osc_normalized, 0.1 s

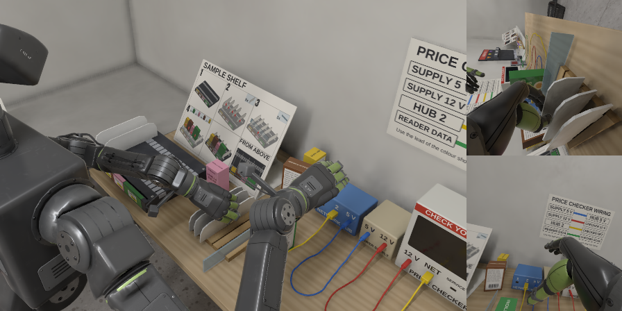R 482 -370 262, 64 26 -73, 76 -35 54, 96, tips 15 -12 123, 21 106 124, 4 106 125, -13 107 122, -28 104 102. L 453 -160 68, 71 -9 -70, 17 98 4, 9, tips 15 -35 124, 24 -59 126, 6 -59 125, -10 -41 66, -21 -39 59. Base. Camera -190 -676 887, 63 49 -61, 62 -79 0

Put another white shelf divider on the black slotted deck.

[0.000, 0.000, 0.000, 0.000, 0.000, 0.000, -1.00, 0.000, 0.000, 0.000, 0.000, 0.000, 0.000, 0.000, 0.000, 0.000, 0.000, 0.000, 0.000, 0.000, 0.000, 0.000, 0.000, 0.000, 0.000, 0.000, 0.000, 0.000, 1.00, 0.000, 0.000, 0.000, 0.000, 0.000, 0.000, 0.000, 0.000, 0.000, 0.000, 0.000, 0.000, 0.000, 0.000, 0.000, 0.000, 0.000, 0.000]
